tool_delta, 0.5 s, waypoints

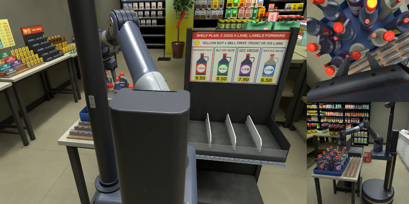R -253 381 1092, 9 98 18, 90 0 -43, 52. Base. Camera 642, -1 44 90, 100 2 0

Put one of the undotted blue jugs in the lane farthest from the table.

R496493542500500500500 B500500500
